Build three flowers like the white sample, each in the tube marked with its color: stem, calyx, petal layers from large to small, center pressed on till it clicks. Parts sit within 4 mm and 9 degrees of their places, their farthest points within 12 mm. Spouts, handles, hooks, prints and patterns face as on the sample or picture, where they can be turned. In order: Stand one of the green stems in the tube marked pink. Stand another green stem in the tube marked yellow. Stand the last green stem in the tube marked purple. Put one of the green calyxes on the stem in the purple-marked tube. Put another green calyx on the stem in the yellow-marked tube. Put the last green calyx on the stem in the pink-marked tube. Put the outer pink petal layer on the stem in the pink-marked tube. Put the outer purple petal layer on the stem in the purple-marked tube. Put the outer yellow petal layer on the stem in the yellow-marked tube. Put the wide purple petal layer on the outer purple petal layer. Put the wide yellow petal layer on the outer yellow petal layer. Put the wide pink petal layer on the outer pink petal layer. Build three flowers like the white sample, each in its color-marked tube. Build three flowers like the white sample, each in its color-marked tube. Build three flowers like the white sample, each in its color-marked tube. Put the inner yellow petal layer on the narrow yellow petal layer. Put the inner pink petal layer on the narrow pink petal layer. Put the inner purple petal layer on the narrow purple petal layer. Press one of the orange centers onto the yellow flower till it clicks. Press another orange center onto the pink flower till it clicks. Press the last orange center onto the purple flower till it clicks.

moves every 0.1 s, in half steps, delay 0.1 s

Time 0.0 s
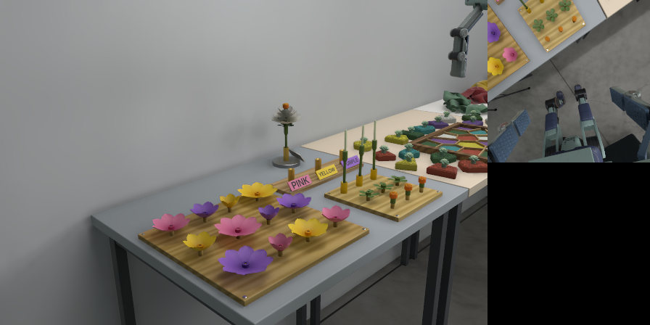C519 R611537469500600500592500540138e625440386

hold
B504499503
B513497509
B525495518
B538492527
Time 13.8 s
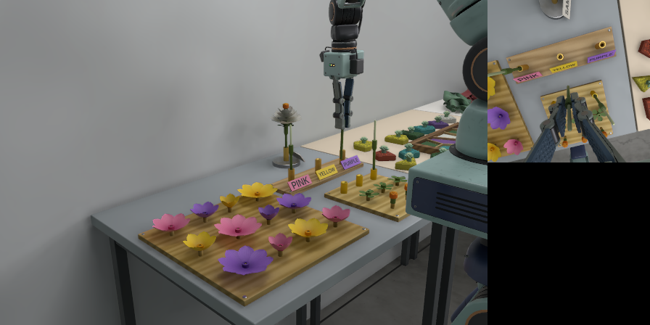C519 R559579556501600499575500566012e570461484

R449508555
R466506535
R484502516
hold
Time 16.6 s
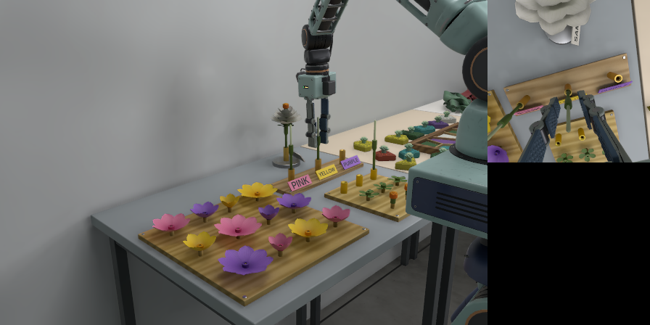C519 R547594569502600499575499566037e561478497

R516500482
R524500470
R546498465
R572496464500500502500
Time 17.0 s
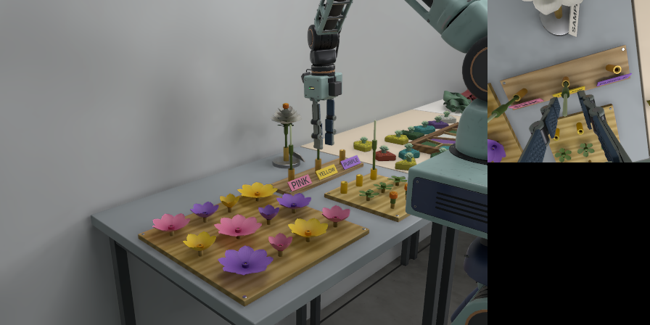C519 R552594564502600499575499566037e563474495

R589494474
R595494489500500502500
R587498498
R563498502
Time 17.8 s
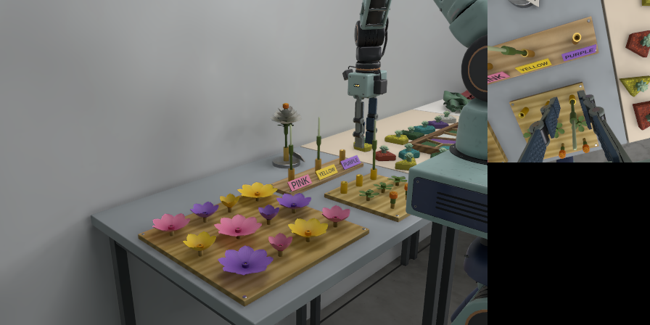C519 R578593560500600500575500566037e576465494

hold
R511502488
R519504477
R524504472
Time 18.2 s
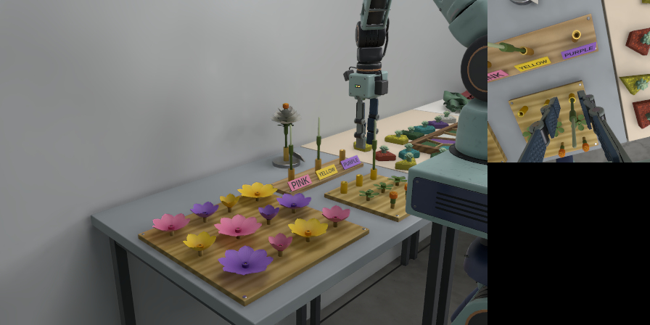C519 R580593559500600500575500566037e577465493

R523504475
R514502486
hold
hold
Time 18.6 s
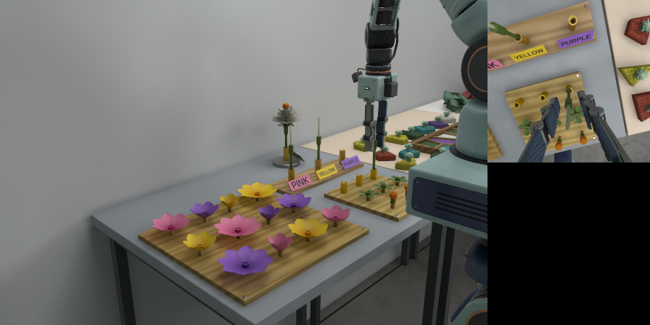C519 R584594555500600500575500566037e579463492

R500500500498500500472
hold
R500502500500500500500
hold
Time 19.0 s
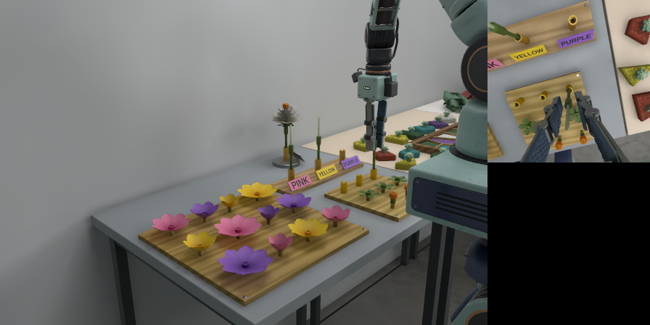C519 R584594555500600500575500566021e579463492

hold
hold
R500498500
R500492500500500500496
R500484500
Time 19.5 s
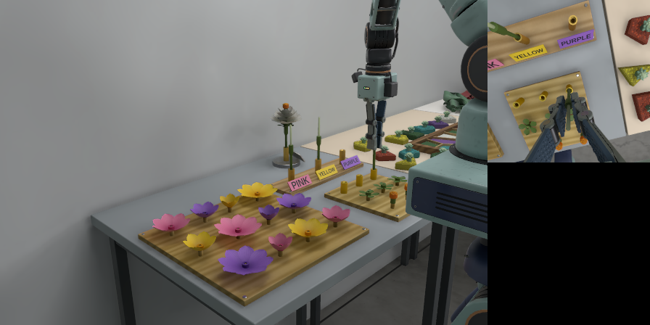C519 R584594555500600500575500566012e579463492

R500462500
R497442505
R486440532
R473450566
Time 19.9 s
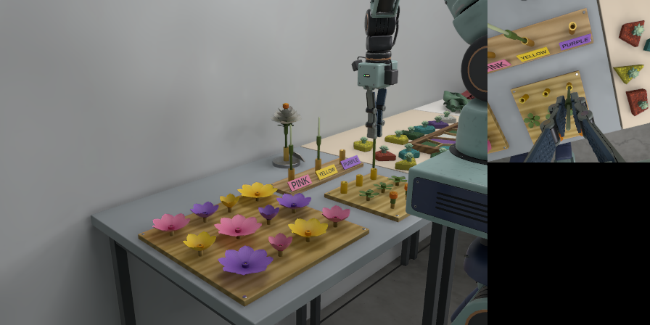C519 R583584556500600500575500566012e580459488

R464472588
R459490596
R461504596
R462508592
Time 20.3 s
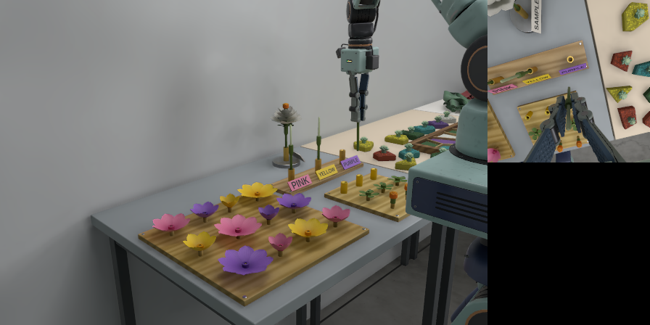C519 R575579575500600499575500566012e577467496

R469508571
R478508547
R489504524
hold
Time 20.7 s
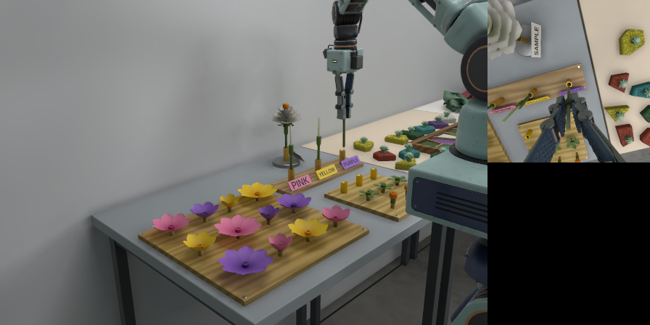C519 R569580589500600499575500566012e575480507

hold
hold
R502506500502500502500
R502512500503500504500e497498496
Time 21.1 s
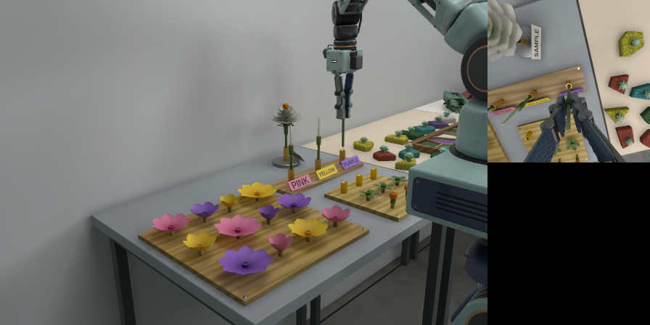C519 R569580589500600500575500566012e575480506

R502516500
R502520498
R500526500
R500534500
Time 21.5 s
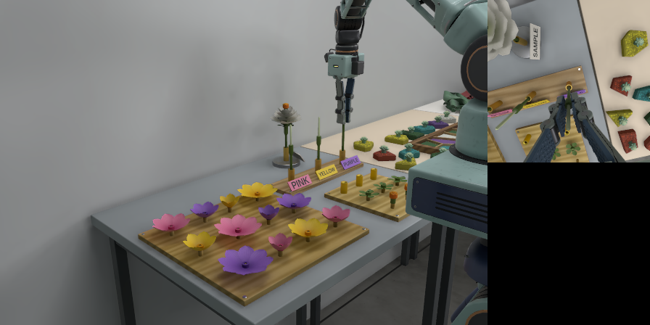C519 R569585588498600501575501566012e575481507

R500540500
R502540500
R502530500
R500520500
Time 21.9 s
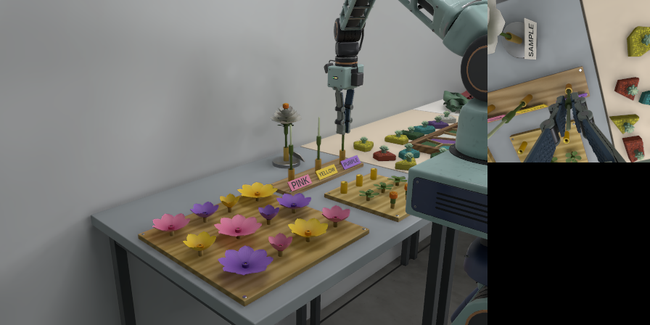C519 R569593588498600501575501566012e575485509

hold
hold
R500502498500500500511
hold
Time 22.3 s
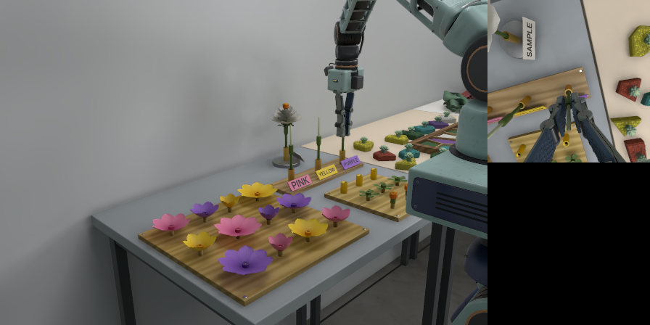C519 R569594589498600501575501566012e574485509

hold
hold
R500500500
R505500495
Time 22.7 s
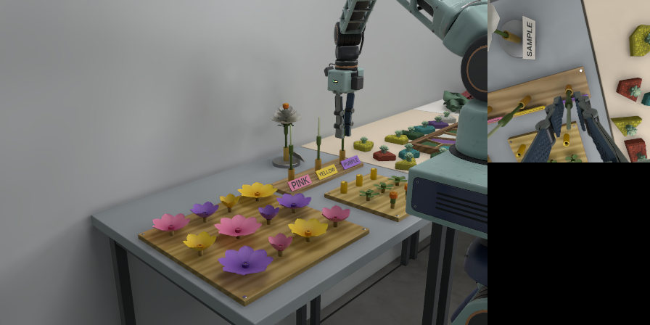C519 R569594588498600501575501566023e574485509

R512500486
R521500477
R530502466500498500500
R536506453500492500500
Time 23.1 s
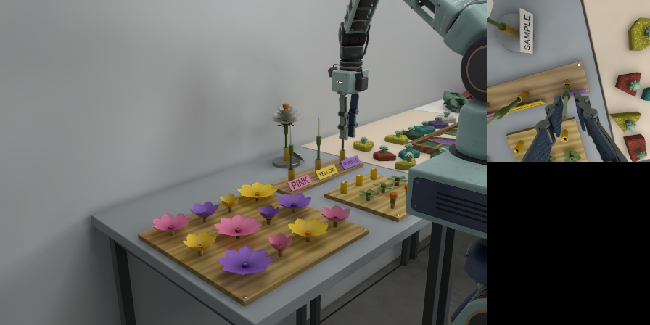C519 R574595583498600501574501567023e576480507

R535508445500484500500
R529510448498474498500
R524510456498466498500
R523512459498462500500
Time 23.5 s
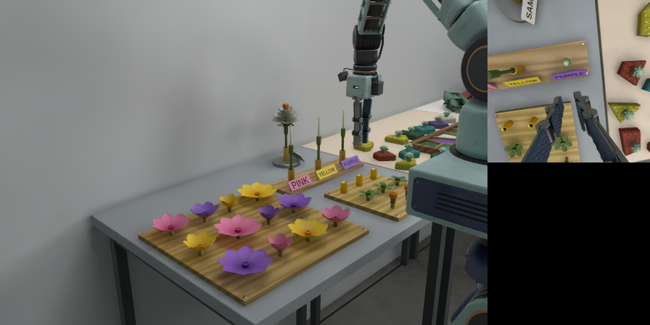C519 R580597573498600501561500579023e580473502

R523512459500462500500
R521512459500464498500
R519512459498464498500
R521512459498462498500
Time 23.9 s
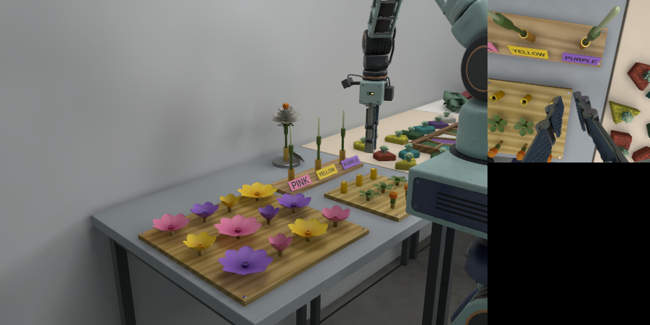C519 R584599565499600501539500592023e584469500

R521512459500464500500
R521512459500464500500e515486490
R519512459498464500500
R519512459498464498500
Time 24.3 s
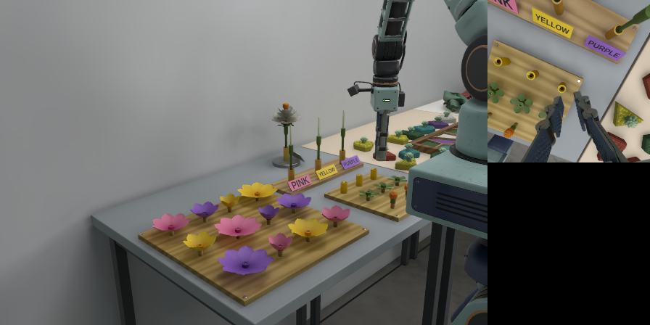C519 R590602554499600500508500600023e589465498

R521512459500464498500
R519512459500464500500
R519512459498466500500
R519512461498474500500
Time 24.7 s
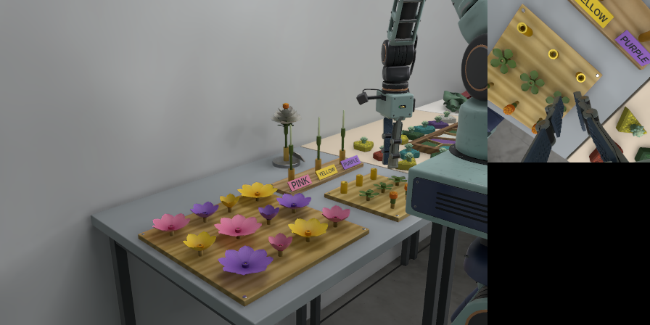C519 R594605545500600500481500598023e594462496

R515512466500486500500
R509506479500494500500
hold
R500500500
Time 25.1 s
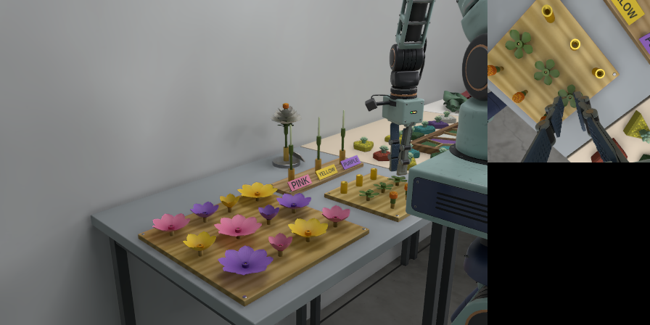C519 R596607541500600500474500597023e596461495

hold
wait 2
R503500504
R507502505
R507508505
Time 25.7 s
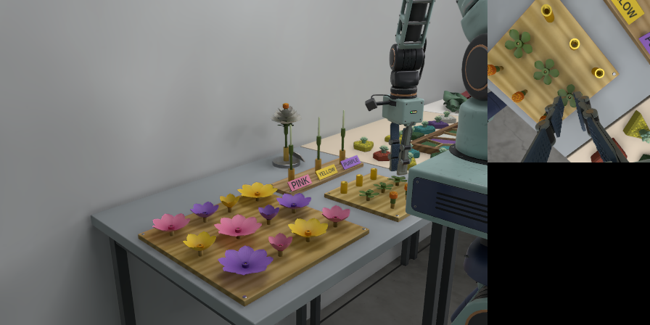C519 R597607541500600500474500597023e597462495

R505512503
R500518502
R500522500
R500518500
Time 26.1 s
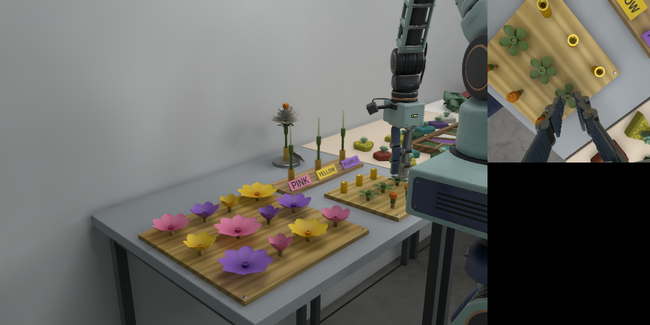C519 R597610542500600500474500597023e597463497

R500512500
hold
hold
hold
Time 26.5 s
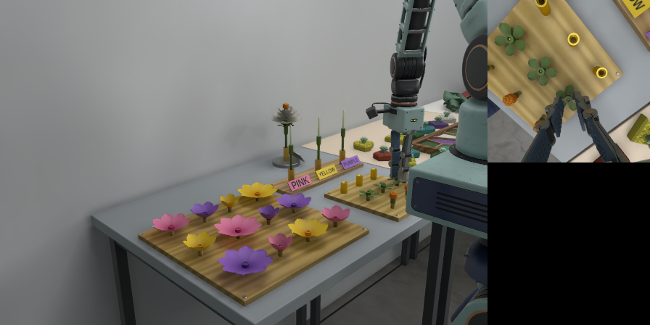C519 R597612542500600500474500597023e597465499

hold
R500500500500500498490
R500500500500500498490
R500502500500500500487
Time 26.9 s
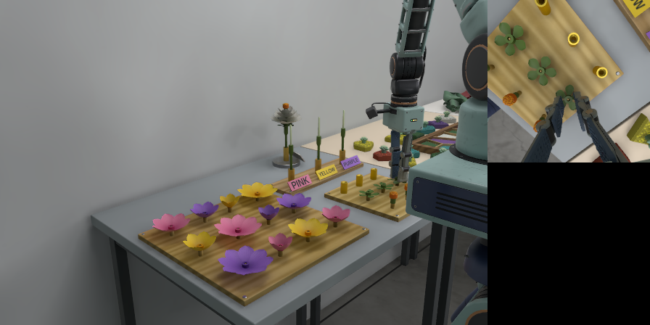C519 R597612542500600500474500597014e596465499

hold
hold
hold
R500500500500500500495
R500496500
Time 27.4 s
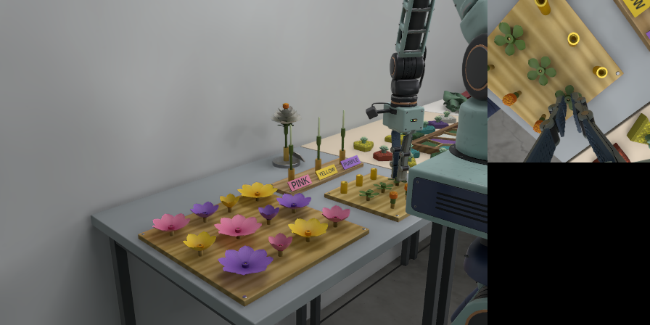C519 R597612542500600500474500597013e597465499

R500490500
R500474500
R499458504
R489442520500498500500
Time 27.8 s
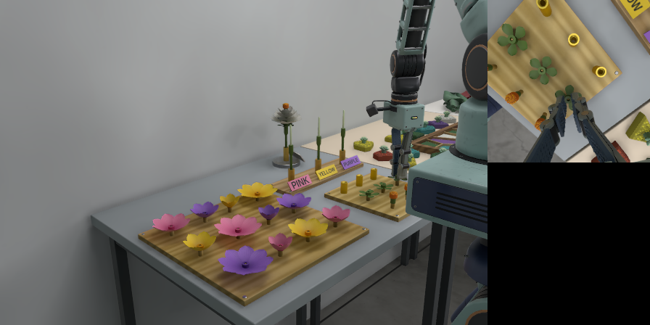C519 R598608542500600500474500597013e597462495

R477432537500494500500
R467428553500490500500
R460432564500488500500
R457438570500486500500
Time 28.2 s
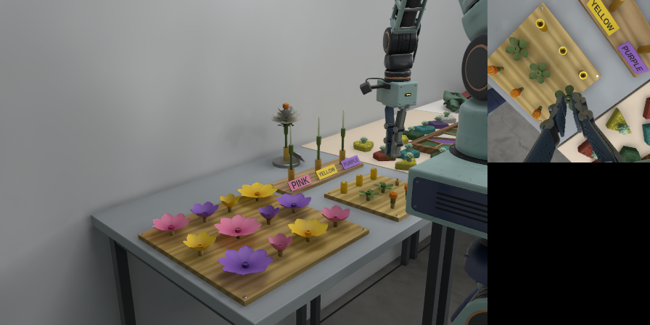C519 R593595549500600500470500595013e595458491

R457444570500486500500
R455444571500486500500
R455446571500486500500e481520521
R455448573500486500500e479526525
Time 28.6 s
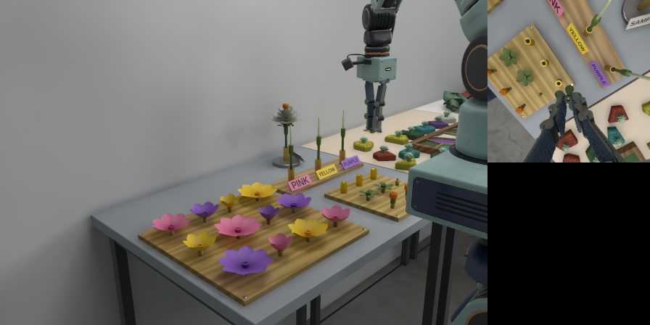C519 R582580566500600500459500591013e591462494

R457454568500486500500
R467464553
R479476535502498502500
R490488517
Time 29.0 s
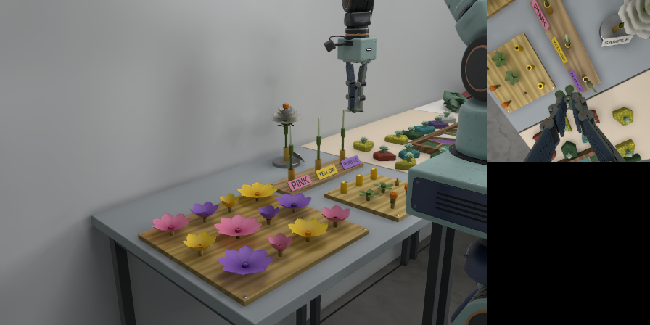C519 R574571578501600499452501588013e589467499

hold
hold
hold
R495502511
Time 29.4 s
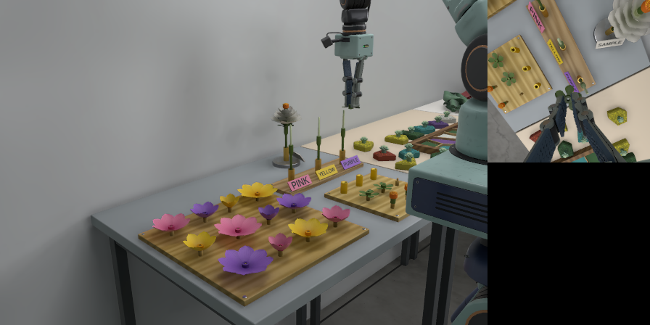C519 R573569580500600500452500588013e589467500

R491502523500502500500
R488504532500504500500
R488506534500504500500
R490508530500504500500
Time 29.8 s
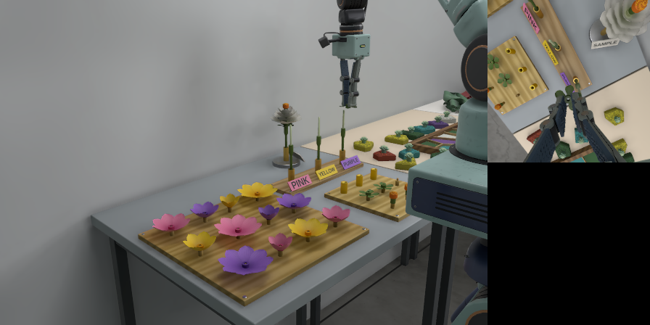C519 R572570584500600500453500588013e588471503

R491510521502504500500
R495512511
R499514504
R500518500
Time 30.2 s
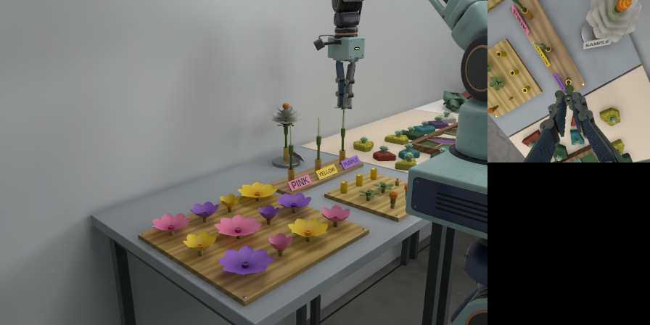C519 R570572589500600500455500589013e586476507

R500520500
R500524500
R500530500
R500534500
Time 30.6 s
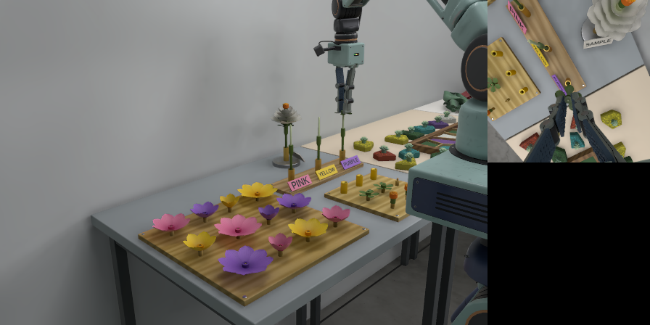C519 R570577589500600500455500589013e586478508

R500534500
R500534500
R500532500
R500526500
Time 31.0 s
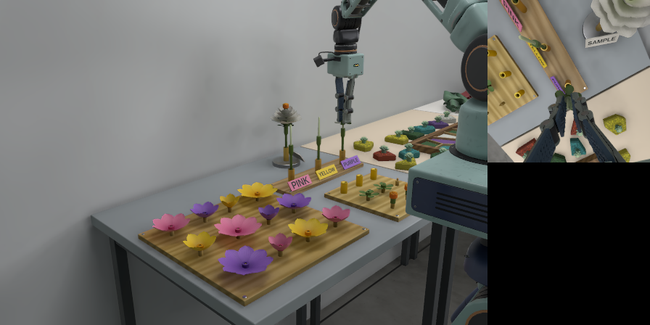C519 R570585589500600500455500589013e586481510

R500516500
R502508500
hold
hold
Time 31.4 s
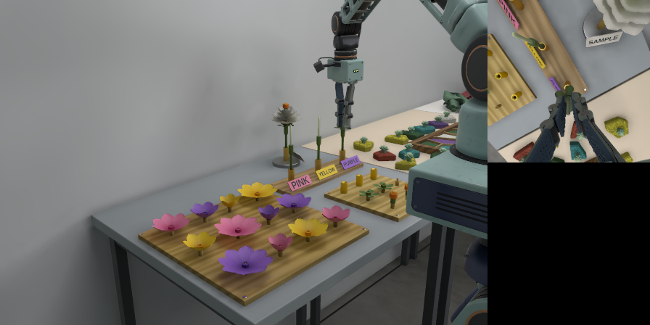C519 R570587589500600501455499589013e586481510

R500508500498500500510
hold
hold
hold
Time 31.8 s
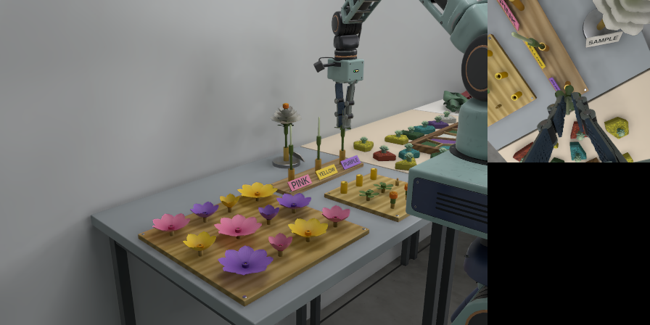C519 R570587589500600500455500589021e586482511

hold
R502502498
R502494498
R500474500
